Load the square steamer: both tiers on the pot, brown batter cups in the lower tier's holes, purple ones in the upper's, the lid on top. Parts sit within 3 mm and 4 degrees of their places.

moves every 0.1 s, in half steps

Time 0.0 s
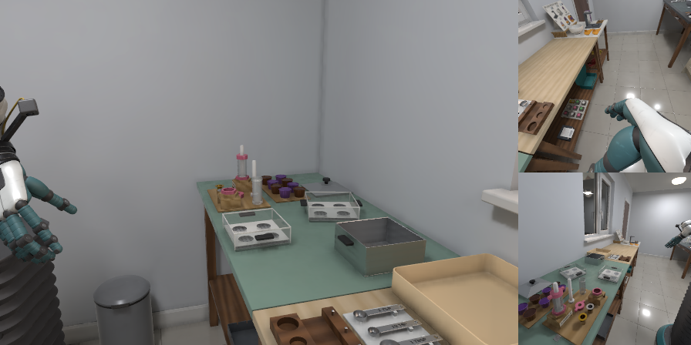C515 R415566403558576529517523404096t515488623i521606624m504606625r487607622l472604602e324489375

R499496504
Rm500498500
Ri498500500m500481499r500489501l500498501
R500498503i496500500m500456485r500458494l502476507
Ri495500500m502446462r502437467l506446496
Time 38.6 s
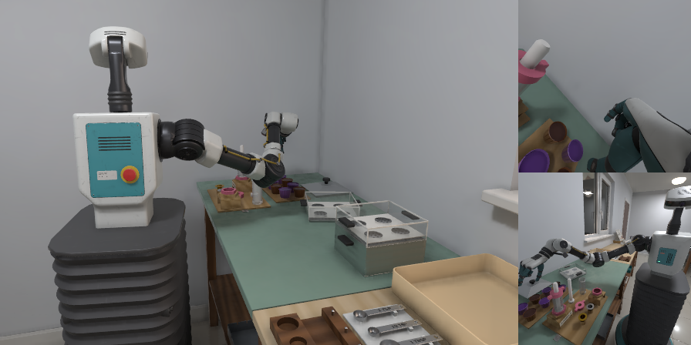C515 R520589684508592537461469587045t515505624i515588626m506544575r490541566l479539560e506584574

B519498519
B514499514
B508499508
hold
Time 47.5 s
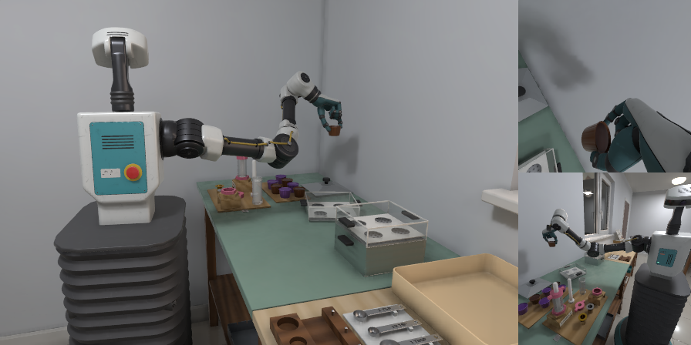C515 R575554626531590471584488552030t515516624i515577625m506545563r490543556l478542551e517567574

B507507457
B510509446
B511511438
B512511432
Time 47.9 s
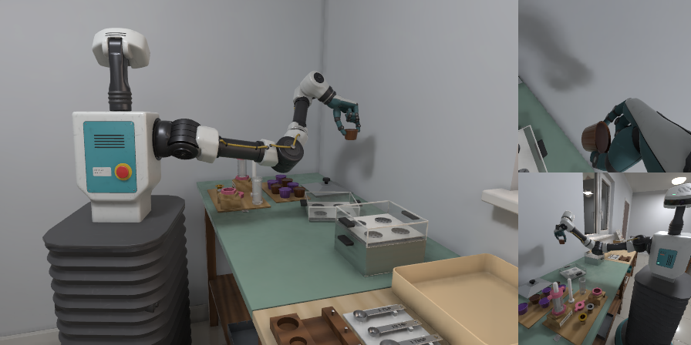C515 R586554598526590466592488537030t515516624i515577625m506545563r490543556l478542551e520567559

R497496497 B512511428
B513512426
B513512426
B512511429
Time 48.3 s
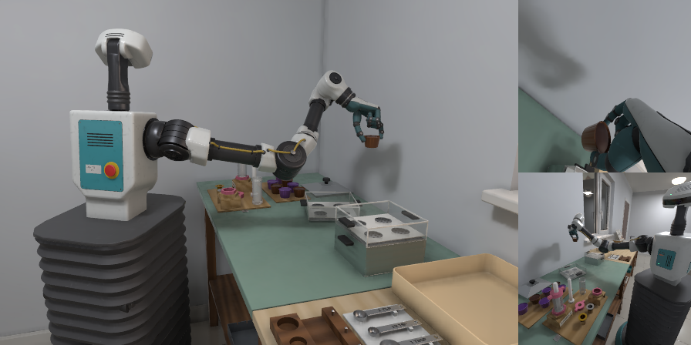C515 R594554560518590461598487515030t515516624i515577625m506545563r490543556l478542551e520567536

B511511433
B510510443
B509508452
B507506462
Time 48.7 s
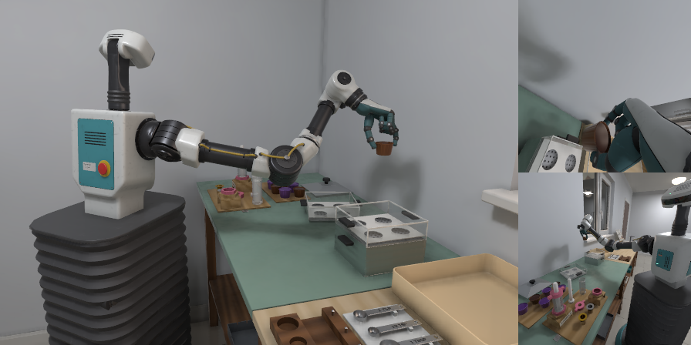C515 R593554531511590459599487498030t515516624i515577625m506545563r490543556l478542551e517567518

B504504474
B502502486
hold
hold
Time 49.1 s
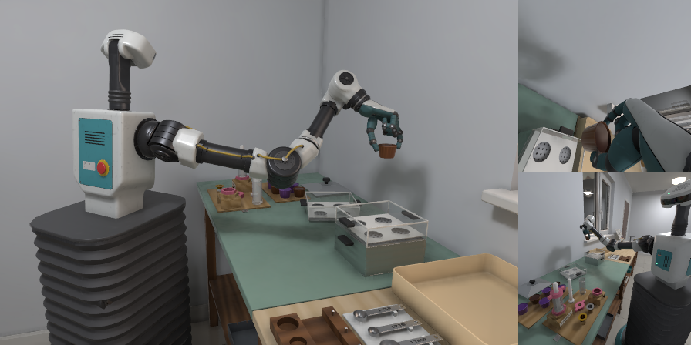C515 R593554524509590458599487495030t515516624i515577625m506545563r490543556l478542551e515567513

R497498497500502500500 B500500500
R500516480500510500500
R505538460500520500500
R507550446500532500500
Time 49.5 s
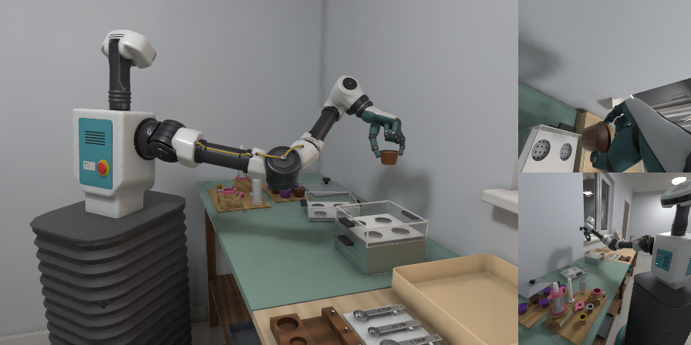C515 R594560519505590457598488485030t515516624i515577625m506545563r490543556l478542551e514566507

R509554442501538499500
R507556446501540499500
R507552449500540500500
R506552450500542500500
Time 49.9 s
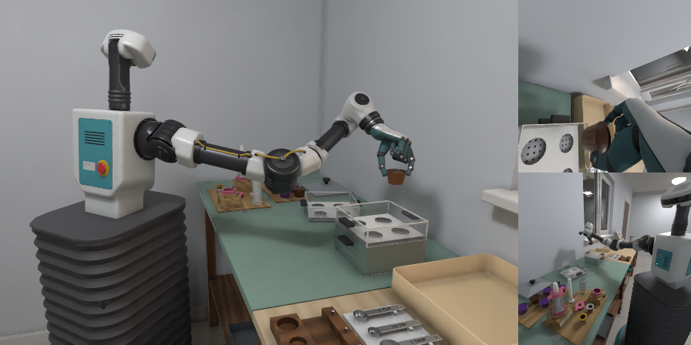C515 R596571508493591459590488459030t515516624i515577625m506545563r490543556l478542551e513567504

R506554450500540500500
R504554449500538500500
R504552452500534500500
R501546465499526499500
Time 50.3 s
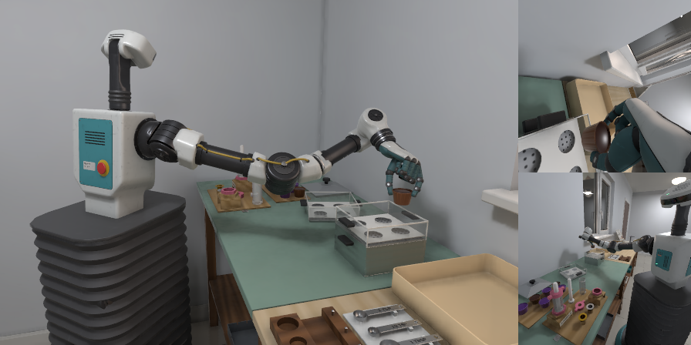C515 R597583499482591462577488437030t515516624i515577625m506545563r490543556l478542551e514571512

R500536480499516499500
R496518490
hold
hold
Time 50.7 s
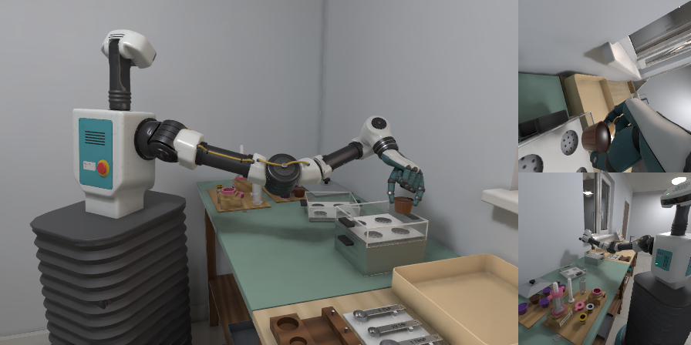C515 R598587497481591462573488433030t515516624i515577625m506545563r490543556l478542551e514572514

hold
hold
R496496499
R496498499
R493512496
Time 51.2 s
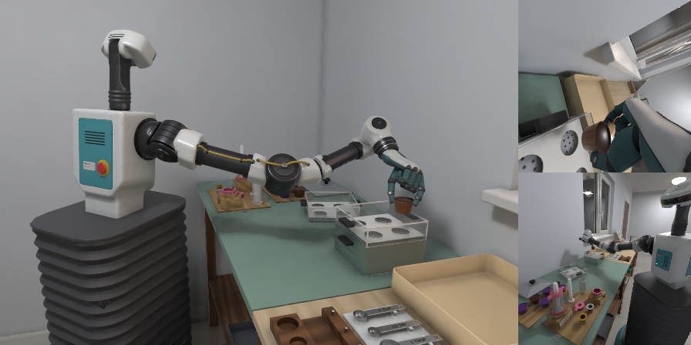C515 R598587497481591462574488433030t515516624i515577625m506545563r490543556l478542551e514572514

R491526495
R491534495
R494534497
R493536499501500501500
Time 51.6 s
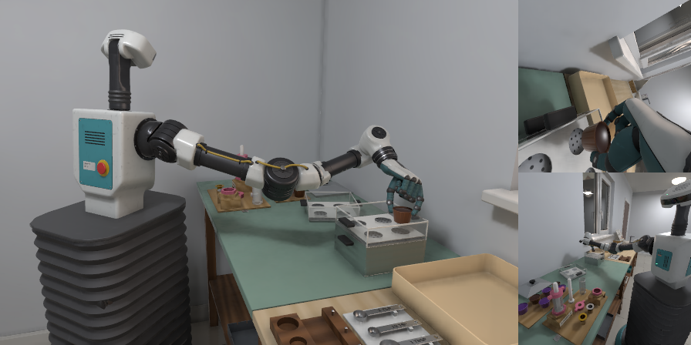C515 R597595497481591462574488433030t515516624i515577625m506545563r490543556l478542551e512574510

R494534500
R494530497
R494524497
R494520497
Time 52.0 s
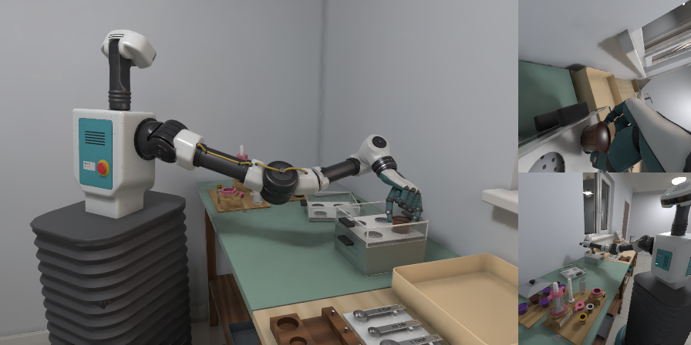C515 R597601497480591463574488433030t515516624i515577625m506545563r490543556l478542551e511576508

R494514500
R494508500
R494502500
hold
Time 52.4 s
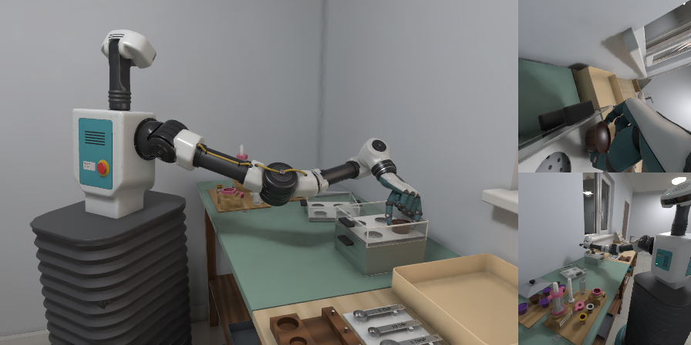C515 R597603497481591463574488433030t515516624i515577625m506545563r490543556l478542551e511577508

R494498497
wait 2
Rt500507499i500493499
Rt500502500i500498500
Rt500499500i500501500
Rt500497500i500503500
Rt500495500i500505500
Rt500493500i500507500m500499505r500498504l501498502
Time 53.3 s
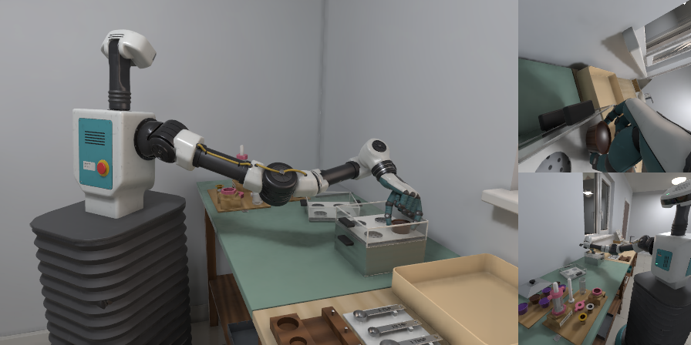C515 R597604497480591463574488433035t515512624i515580625m506545563r490543556l478542551e511577508

Rt500496500m500500506r500499504l500499503
Rm500500506r500498507l501498505
R496490499m500500506r500500504l500499503
R494468497m500499505r500500503
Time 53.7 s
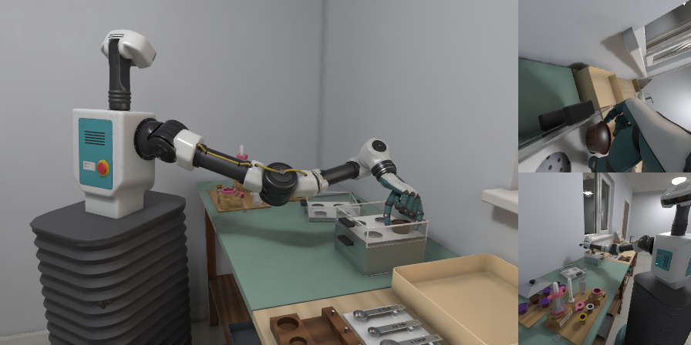C515 R597603497480591463574488433041t515508624i515585625m506544571r490541562l478540556e511577509

R494442503r500500502l500500502
R492422520501494499500r500500502
R493420545503486500500m500500501r500500502
R490442574503480503500l501500502
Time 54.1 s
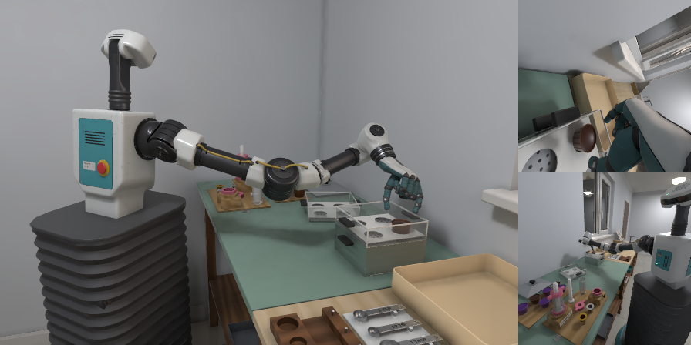C515 R597591501482591463577489437041t515508624i515585625m506544574r490541565l478539558e513574511

R490472598504476504500r500499501
R487494612507472504500r500499501
R484500612507470504500
R479502612507466504500
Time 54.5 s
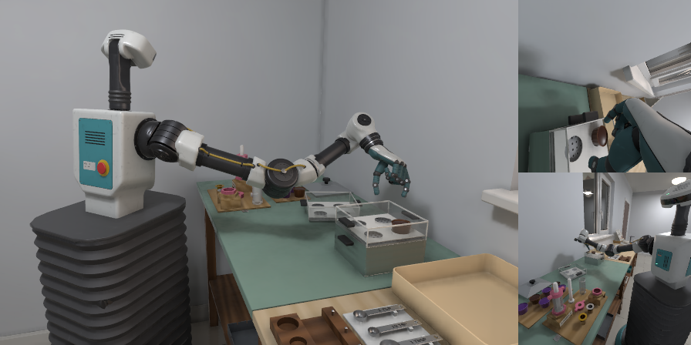C515 R596588522487592463587493452041t515508624i515585625m506544574r490540566l479539559e513578523

R477502611507466504500
R474502611509464505500
R473502610509462505500
R470502607509462505500
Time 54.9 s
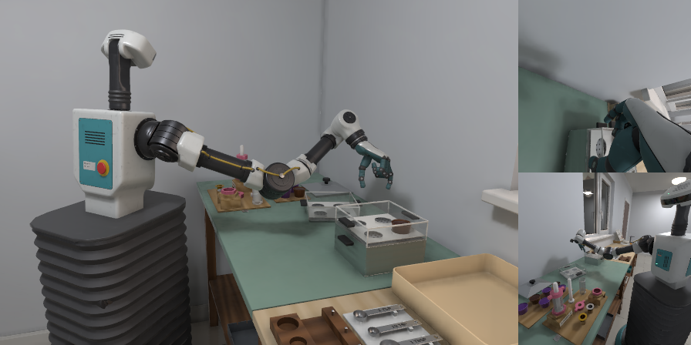C515 R591589545492593465597499475041t515508624i515585625m506544574r490540566l479539559e510582533

R470502604509462505500
R467502601509462505500
R464502601509462505500
R461500599509462505500
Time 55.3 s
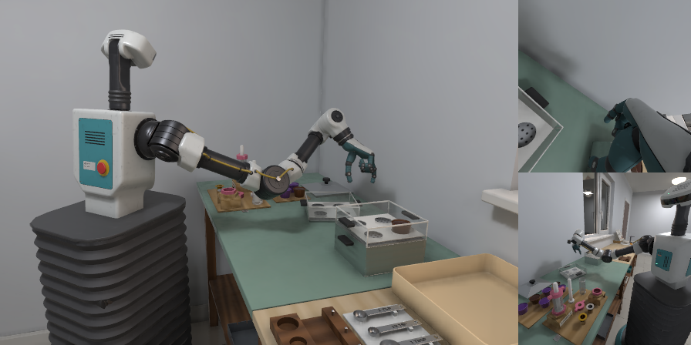C515 R585590566498595469600503501041t515508624i515585625m506544574r490540566l479539559e507586542

R460500597510462507500
R457502597510462507500
R454502597510462504500
R450502599510462504500
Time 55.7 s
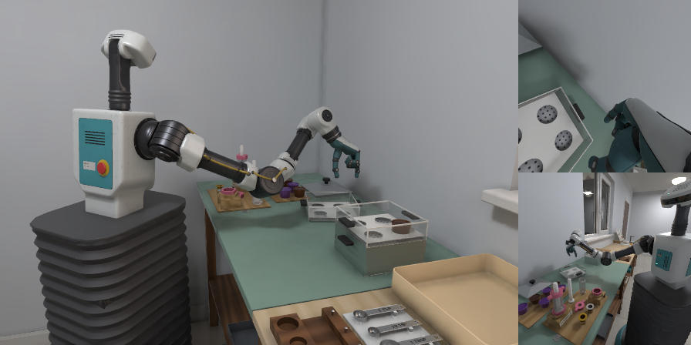C515 R578591586501597475596506528041t515508624i515585625m506544574r490540566l479539559e503588551

R446502597509462505500
R443502598509464505500
R441502596509466505500
R440500595507468504500
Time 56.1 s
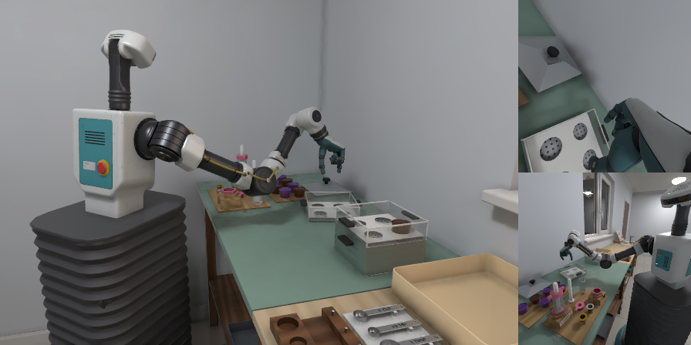C515 R567593606503598481585507551041t515508624i515585625m506544574r490540566l479539559e497590561

R437500595507468504500
R436502591507470504500
R437502586506474503500
R442502575506480503500
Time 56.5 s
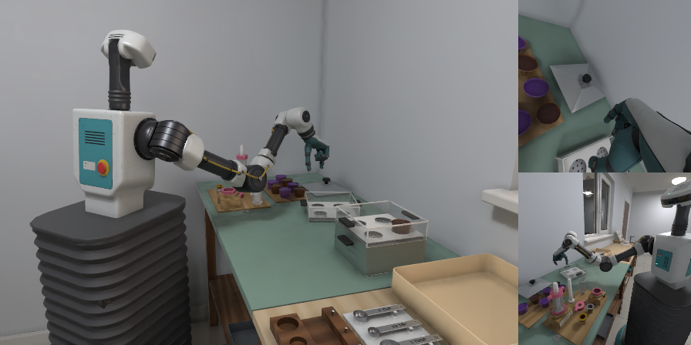C515 R555594625504599486573507568041t515508624i515585625m506544574r490540566l479539559e489590571

R449500562503486503500
R468496536501492501500
hold
hold
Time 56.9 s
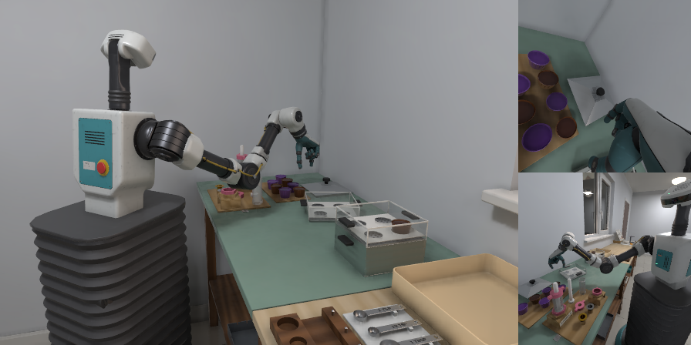C515 R548594634504599487568507573041t515508624i515585625m506544574r490540566l479539559e485590577

hold
hold
R497498500
R497512500e504514498
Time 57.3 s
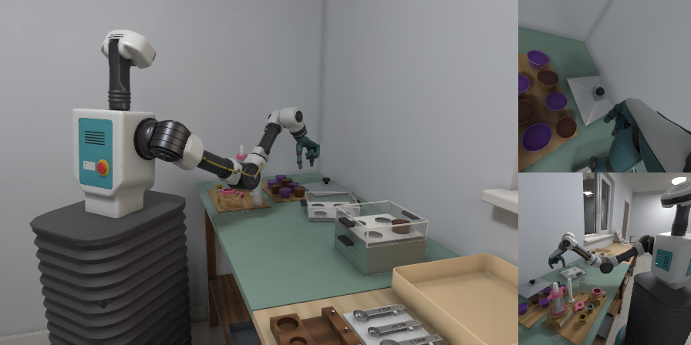C515 R548594634504599488568506573041t515508624i515585625m506544574r490540566l479539559e485590577

R497530500e506536500
R499548499e507554501
R499550499e510558501
R499540499e510554504
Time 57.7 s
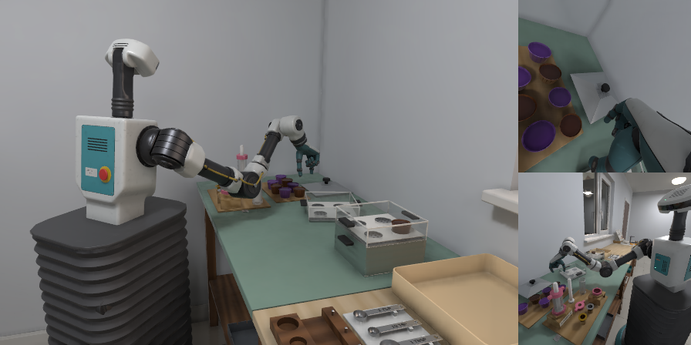C515 R549603634504599487568507573041t515508624i515585625m506544574r490540566l479539559e485599577

R496526499e513548507
R496504499e512528508
R496492499
hold
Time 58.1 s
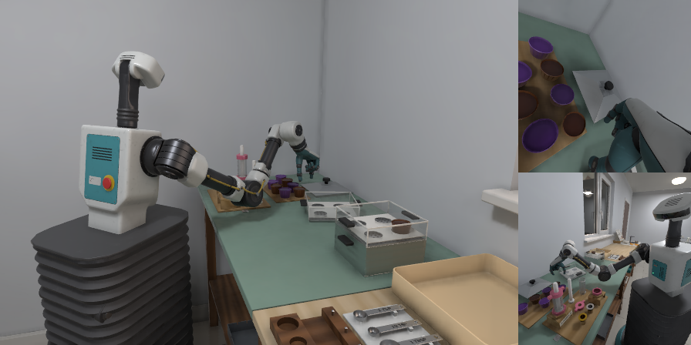C515 R549607634504599488568506573041t515508624i515585625m506544574r490540566l479539559e487606578

hold
hold
hold
R489498523501494501500
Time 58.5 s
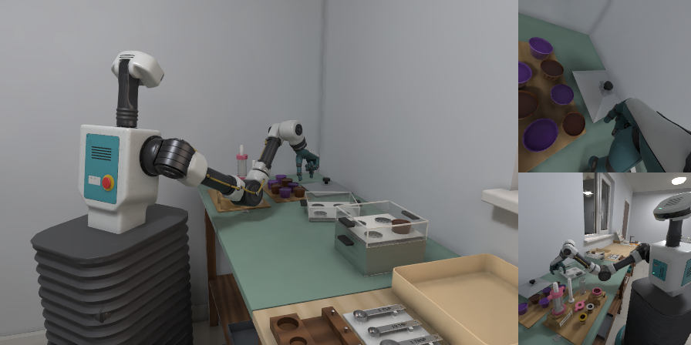C515 R548607634504599488568506573041t515508624i515585625m506544574r490540566l479539559e487606578

R481494546504488501500
R472492570504480501500
R469492581506476503500
R465492589507470504500
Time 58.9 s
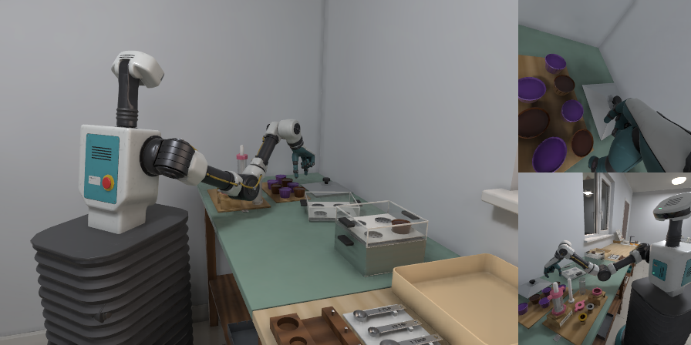C515 R544606647503599491558506581041t515508624i515585625m506544574r490540566l479539559e483601585

R465492591507468504500
R464492593507466504500
R464494593507466504500
R465500589509468503500
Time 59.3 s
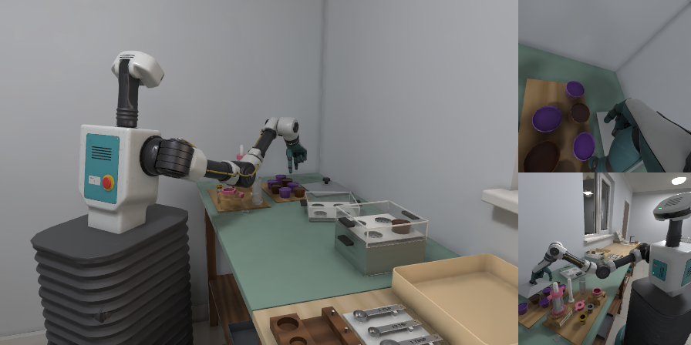C515 R537605666502600495538504592041t515508624i515585625m506544574r490540566l479539559e480590593

R469508581509472503500
R476524563506480503500
R484534540504486501500
R491536519504492501500
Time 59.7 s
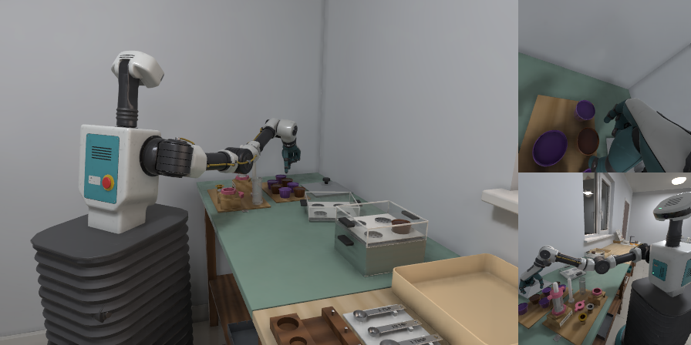C515 R533610679500600499523501597041t515508624i515585625m506544574r490540566l479539559e479580597

R496530504
R497516497
hold
hold
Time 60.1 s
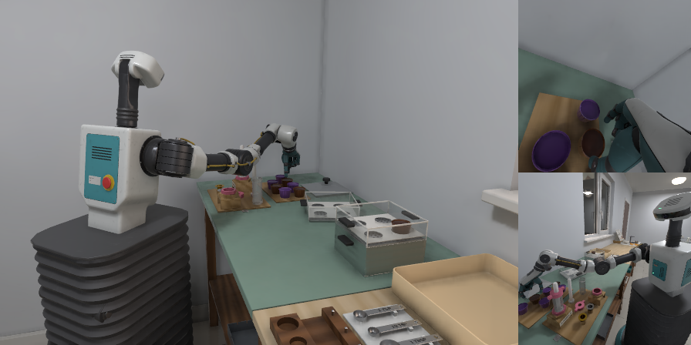C515 R533614680500600500522500598041t515508624i515585625m506544574r490540566l479539559e479582597

R496516496
R496534493499500499500
R497538492
R497524494
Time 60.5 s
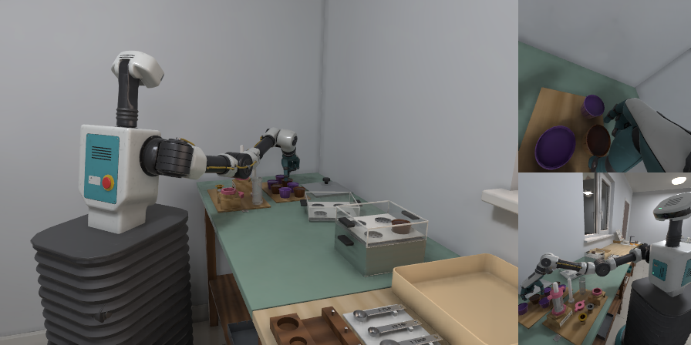C515 R532620679500600500522500598041t515508624i515585625m506544574r490540566l479539559e478585596

R498510496
hold
hold
hold
Rt500505500i500495500
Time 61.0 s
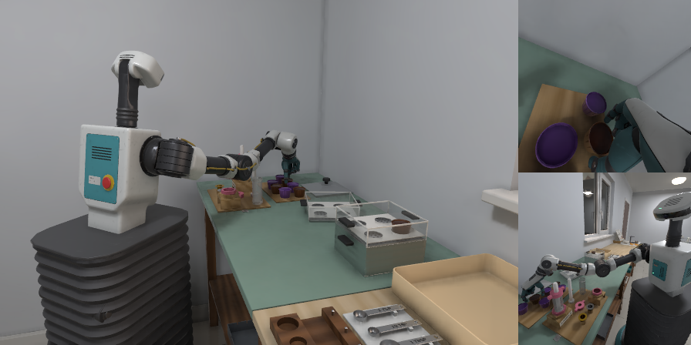C515 R533622679500600500522500598041t515509624i515585625m506544574r490540566l479539559e478586596

hold
Rt500505500i500495500
Rt500504500i500495500
Ri500495500
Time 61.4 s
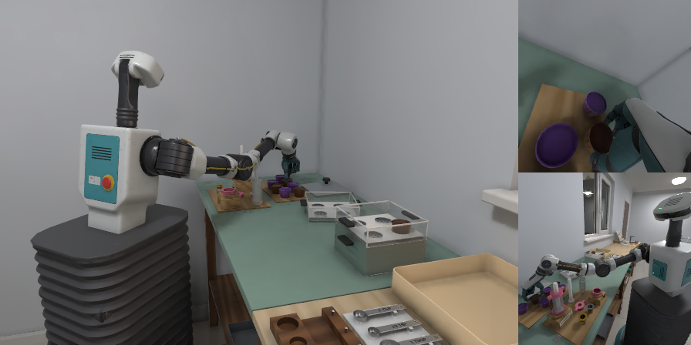C515 R533622679500600500522500598032t515514624i515578625m506544574r490540566l479539559e478586596

Rt500503500i500495500
Ri500497500
Rt501507499i501493499m500500497r500500497l500500498
R494482497t501508499i501492499
R496454496t501510499i501491499m500500497r500500497l501500497
R505428483m500500497r500500497
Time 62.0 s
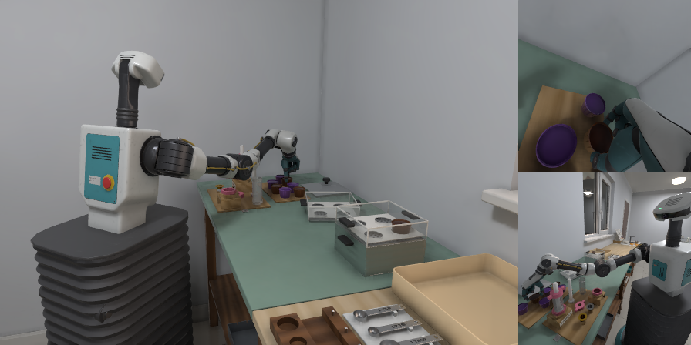C515 R533619679500600500522500598030t515515624i515577625m506544571r490540563l479539557e478585596

R520418456m500500497r500500497l501501498
R534430427i501491499m500500497r500500497l500500498
R544448407500502500500
R551462397m500500497r500501497l500500498
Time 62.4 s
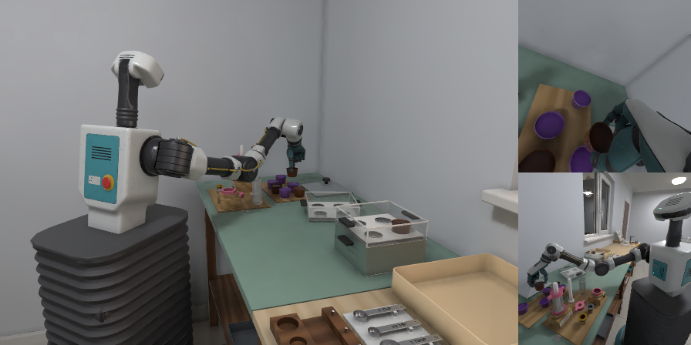C515 R539606667500600500522500597030t515515624i515577625m506544568r490540560l479540554e484588591

R553466395500502500500
R551468394500502500500m500500497r500501498l500501498
R551470394
R550470396499502501500m500501498r499501498
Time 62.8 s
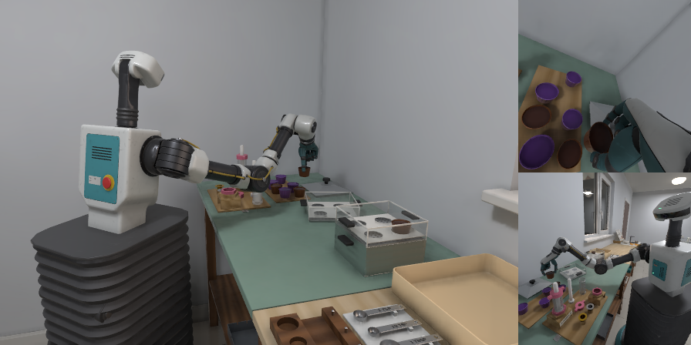C515 R550600646501600501524499597030t515515624i516577625m506544564r490541557l479541552e495593578

R551470397499502501500l500501499
R551470397499504501500
R551470397r500502499
R551470397500502500500
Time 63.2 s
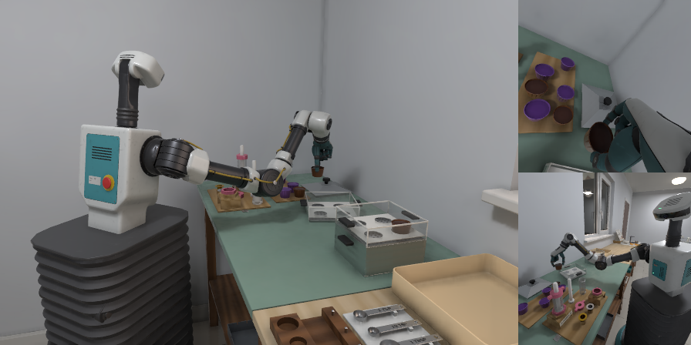C515 R561595625500600500526500597030t515515624i516577625m506545563r490542556l478542551e505593564

R551468397500502500500
R550468396
R550470398500502500500
R546472406
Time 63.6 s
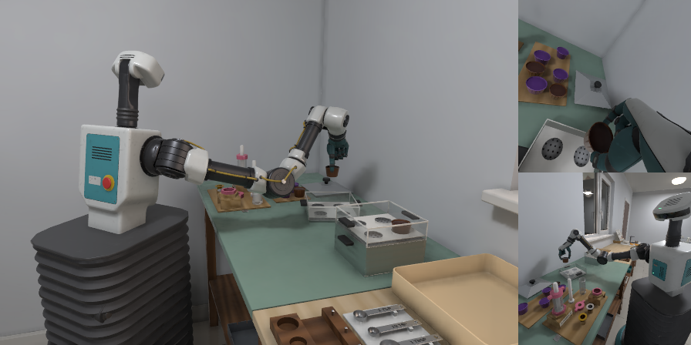C515 R572589605500600500527500596030t515515624i516577625m506545563r490543556l478542551e513588548

R539474418500502500500
R525480441
R511490471
hold
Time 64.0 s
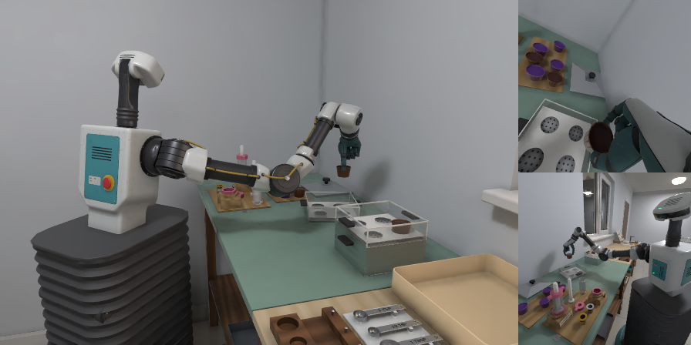C515 R578586593500600500527500596030t515515624i516577625m506545563r490543556l478542551e516584540

hold
hold
B499501499
B493505489
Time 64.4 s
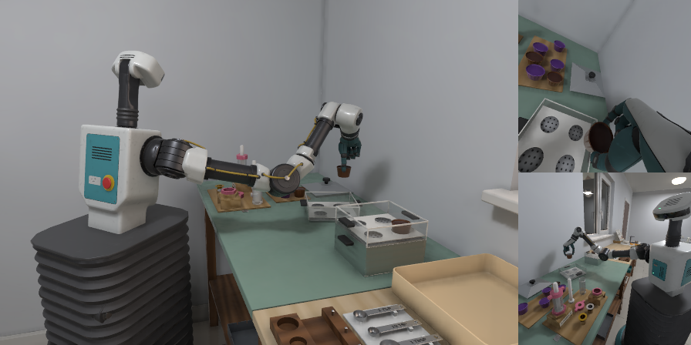C515 R578586593500600500528500596030t515515624i516577625m506545563r490543556l478542551e516584540

B483514472
B474523455
B468528446
B468528446
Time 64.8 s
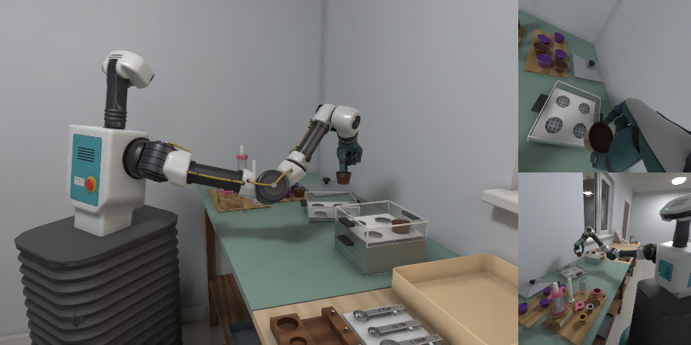C515 R571586564500600500539500592030t515515624i516577625m506545563r490543556l478542551e503584519

B472524453
B482516468
hold
hold
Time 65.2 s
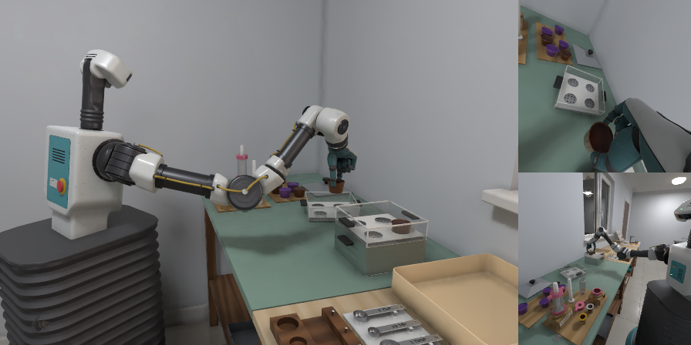C515 R561585542500600500548499588030t515515624i516577625m506545563r490543556l478542551e490584505

hold
R497494500
hold
hold
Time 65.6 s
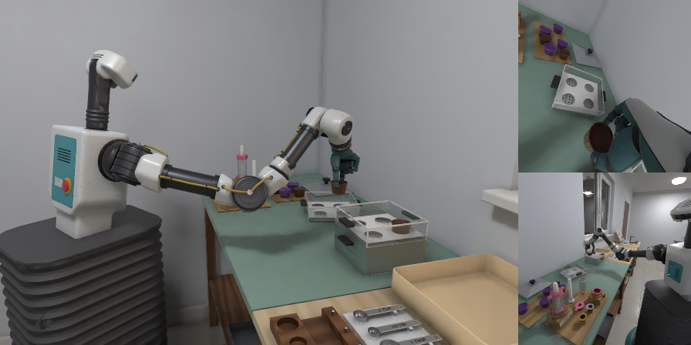C515 R563586544500600500548500588030t515515624i516577625m506545563r490543556l478542551e491583505

hold
hold
hold
hold
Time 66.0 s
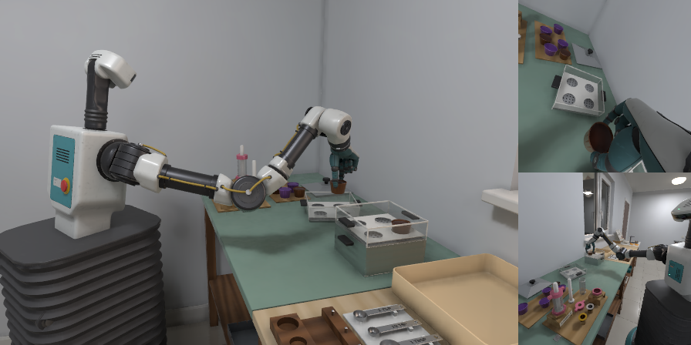C515 R563586543500600500548500588030t515515624i516577625m506545563r490543556l478542551e490584505

hold
R501486479
R507480457
R513484432500502500500
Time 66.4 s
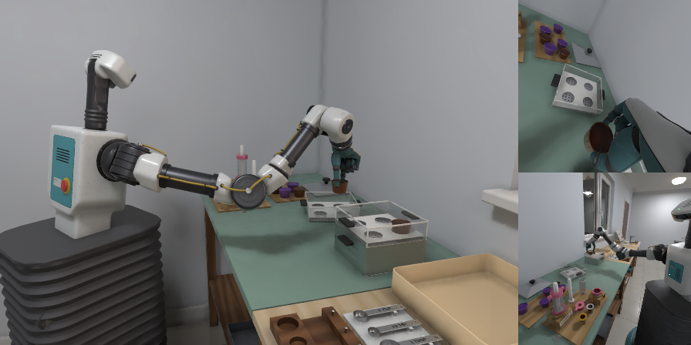C515 R564585540500600500548500588030t515515624i516577625m506545563r490543556l478542551e491582504

R516494416
R519500410500504500500
R519502413
R517502425
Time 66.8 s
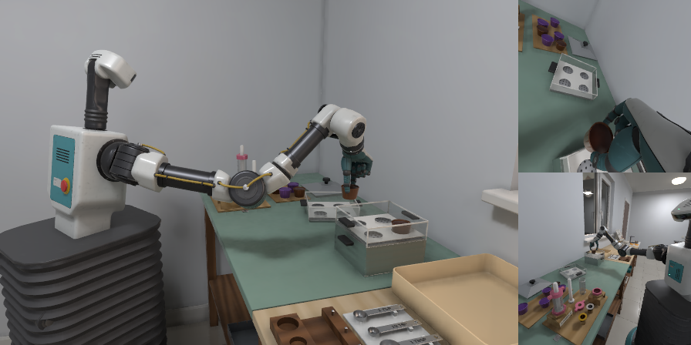C515 R568585523499600500550500587030t515515624i516577625m506545563r490543556l478542551e491577496

R511502436499502499500
R507500452
R503498467
R500498483
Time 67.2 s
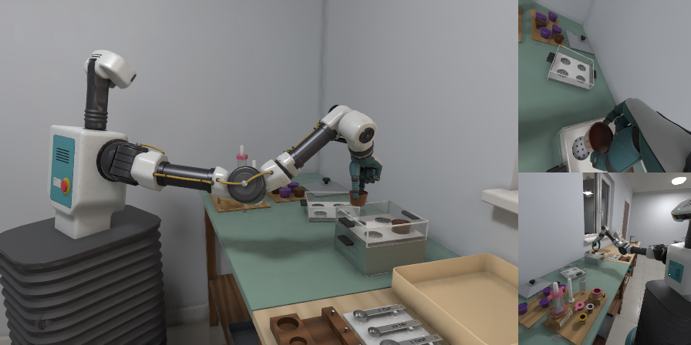C515 R571586512500600500550500586030t515515624i516577625m506545563r490543556l478542551e491573494

hold
hold
Rt502509499i500491499m500500499
hold
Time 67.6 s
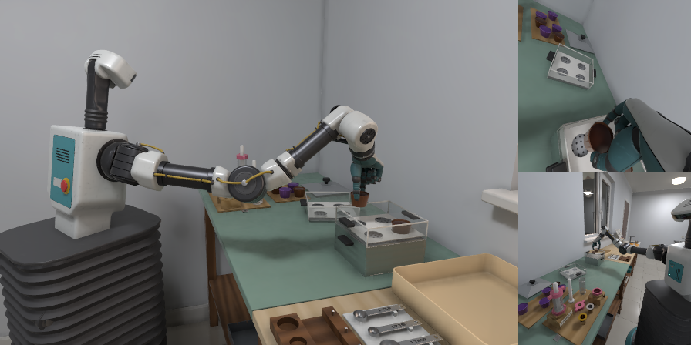C515 R571586511500600499550500586030t515515624i515577625m506545563r490543556l478542551e491573494

hold
hold
R492496500
hold
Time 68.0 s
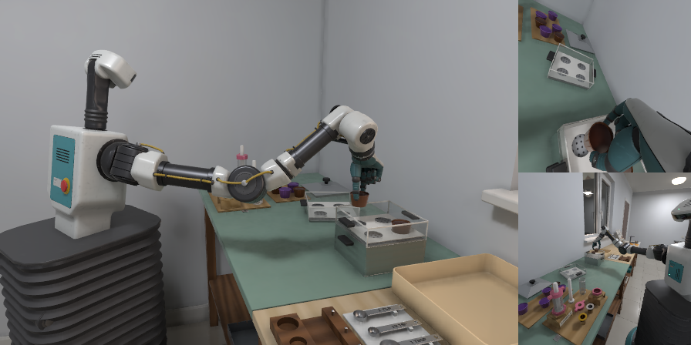C515 R571586512500600499550501586030t516515624i515577625m506545562r490543556l478542551e491573493

hold
R494496500
Rt499509499
hold
R494504500
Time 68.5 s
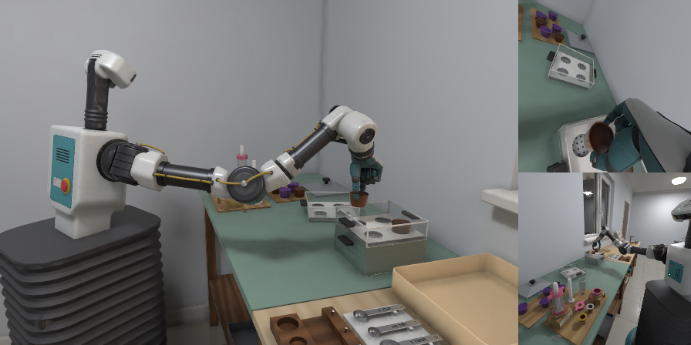C515 R571586512500600499550501586030t515515624i515577625m506545562r490543556l478542551e491574493

R494518500501500499500
R494532500
R496536499
R494536500
